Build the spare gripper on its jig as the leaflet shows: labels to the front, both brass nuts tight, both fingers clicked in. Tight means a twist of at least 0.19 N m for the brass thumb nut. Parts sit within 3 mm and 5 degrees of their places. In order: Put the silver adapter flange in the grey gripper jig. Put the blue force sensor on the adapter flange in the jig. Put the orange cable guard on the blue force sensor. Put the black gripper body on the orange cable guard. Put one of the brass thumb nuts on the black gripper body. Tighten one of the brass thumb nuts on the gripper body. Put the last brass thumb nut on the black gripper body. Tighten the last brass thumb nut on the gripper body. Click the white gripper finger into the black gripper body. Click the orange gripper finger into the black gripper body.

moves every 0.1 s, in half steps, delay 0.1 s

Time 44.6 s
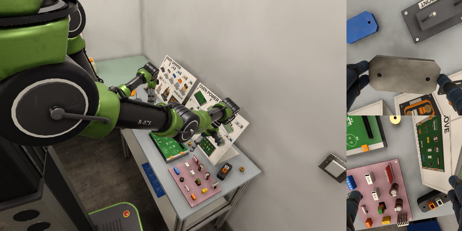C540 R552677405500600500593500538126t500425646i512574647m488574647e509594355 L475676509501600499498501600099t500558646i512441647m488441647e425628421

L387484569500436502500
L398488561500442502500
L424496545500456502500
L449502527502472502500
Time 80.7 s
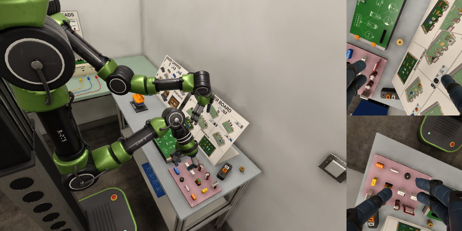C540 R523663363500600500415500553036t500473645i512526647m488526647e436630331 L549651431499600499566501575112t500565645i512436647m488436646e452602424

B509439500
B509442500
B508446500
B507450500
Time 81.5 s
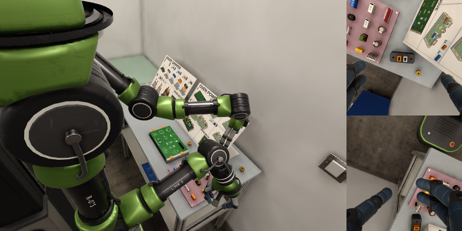C540 R552663326500600500415500553036t500473645i512526647m488526647e464630295 L577651394499600499566501575112t500565645i512436647m488436646e480602388

B502482500
B501489500
hold
hold
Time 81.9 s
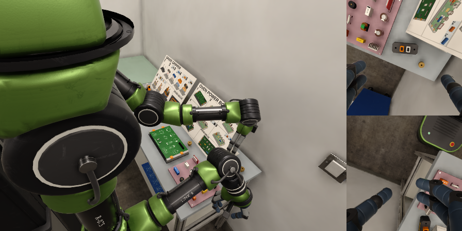C540 R557663319500600500415500553036t500473645i512526647m488526647e469630288 L583651388499600499566501575112t500565645i512436647m488436646e485602381

hold
hold
hold
hold
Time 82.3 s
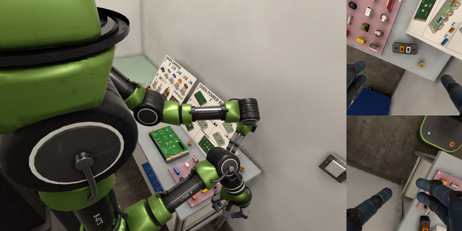C540 R557663320500600500415500553036t500473645i512526647m488526647e469630288 L582651388499600499566501575112t500565645i512436647m488436646e485602381

hold
hold
hold
hold
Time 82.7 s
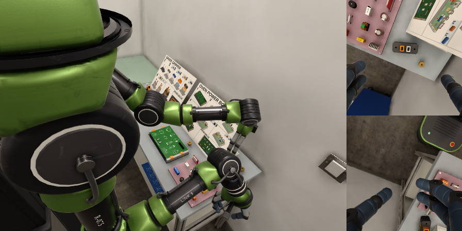C540 R557663319500600500415500553036t500473645i512526647m488526647e469630288 L583651387499600499566501575112t500565645i512436647m488436646e485602381

R496502501 L496502501
R498514500e502516502 L498514500e502512500
R498530500e502532502 L498530500e502530500
R498546500e502548502 L498546500e502546502
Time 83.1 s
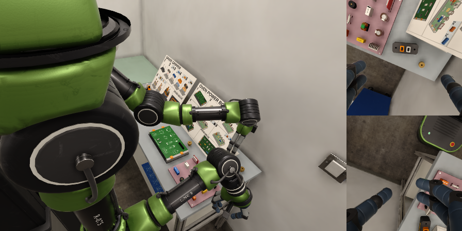C540 R557663319500600500415500553036t500473645i512526647m488526647e469630288 L582652388499600499566501575112t500565645i512436647m488436646e485602381

R498560500e502554500 L498560500e502552502
R498566500e500556500 L496566501e502554500
R496564501e500556500 L496562501e502554500
R496556501e502556502 L496556501e502554500
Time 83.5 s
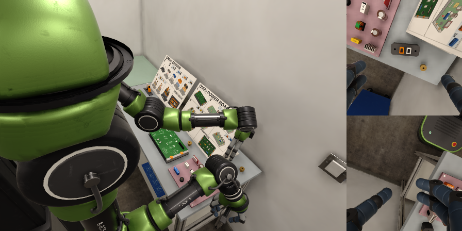C540 R557673319500600500415500553036t500473645i512526647m488526647e469638288 L583661388499600499566501575112t500565645i512436647m488436646e485610381

R496552501e502556502 L496552501e502554502
R498552500e504556501 L496552501e502554502
R498554500e502556502 L496554501e502554502
R498554502e502556502 L498554502e502554502
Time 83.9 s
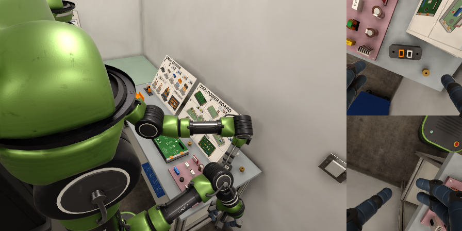C540 R557682319500600500415500553036t500473645i512526647m488526647e469647288 L582670388499600499566501575112t500565645i512436647m488436646e485619381

R498552502e502556502 L498552502e502554502
R498552500e502556502 L498552500e502554502
R498548500e504556501 L498548500e502554500
R496540501e505556503 L496540501e502552500
